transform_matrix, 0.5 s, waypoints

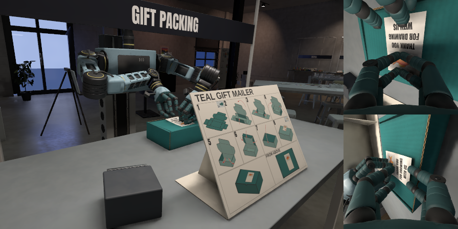R 443 -1 107, 77 0 -64, -64 -2 -77, 24, tips 19 -19 131, 19 21 131, -19 19 131, -19 -19 131. L 531 1 87, -17 -42 -89, 1 90 -43, 0, tips 19 4 129, 19 -7 129, -19 -7 129, -19 3 124. Base. Camera 1166 -608 349, -74 62 -26, 64 77 3
right matrix: 0.010 -0.639 0.769 0.443 -1.000 -0.017 -0.001 -0.001 0.014 -0.769 -0.639 0.107; gripper: 0.024; thumb: 0.019 -0.019 0.131; index: 0.019 0.021 0.131; middle: -0.019 0.019 0.131; ring: -0.019 -0.019 0.131
left matrix: -0.986 0.011 -0.167 0.531 0.082 0.902 -0.424 0.001 0.146 -0.432 -0.890 0.087; gripper: 0.000; thumb: 0.019 0.004 0.129; index: 0.019 -0.007 0.129; middle: -0.019 -0.007 0.129; ring: -0.019 0.003 0.124
base: 0.000 0.000 0.000

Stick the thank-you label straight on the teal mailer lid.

right matrix: 0.004 -0.716 0.698 0.434 -1.000 -0.012 -0.006 -0.023 0.013 -0.698 -0.716 0.117; gripper: 0.023; thumb: 0.019 -0.018 0.130; index: 0.019 0.020 0.132; middle: -0.019 0.020 0.131
left matrix: -0.984 0.005 -0.176 0.532 0.080 0.905 -0.419 0.002 0.157 -0.426 -0.891 0.083; thumb: 0.019 0.006 0.131; index: 0.019 -0.008 0.131; middle: -0.019 -0.007 0.131; ring: -0.019 0.010 0.131
